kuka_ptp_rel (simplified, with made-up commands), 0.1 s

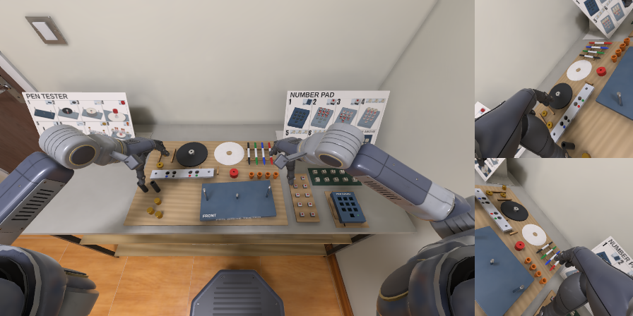R joints 56 68 -82 122 50 -79 40, 439 -138 212, 0 0 -100, 94 34 0, 96, tips 15 -12 123, 21 106 124, 4 106 125, -13 107 122, -28 104 102. L joints 81 68 -82 118 65 -71 13, 440 263 212, 1 0 -100, -94 34 -1, 96, tips 15 12 123, 24 -105 124, 6 -106 125, -10 -40 73, -21 -37 70. Torso joints 619. Base. Head 0 52. Camera 108 0 674, 62 0 -79, 0 -100 0

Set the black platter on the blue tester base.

L: SET_little({little_x -0.2, little_y -0.4, little_z -1.4})
